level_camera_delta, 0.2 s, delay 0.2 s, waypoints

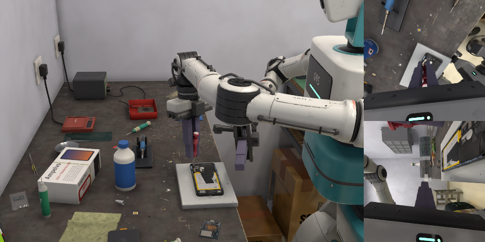R 160 560 978, -20 5 -98, 17 99 2, 0. L 37 574 1071, 7 99 -9, 76 0 64, 11. Base. Camera 646, 0 41 91, 100 -1 0

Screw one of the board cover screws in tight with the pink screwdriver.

R500500500500500500501 L500502500500522500489 B500500500
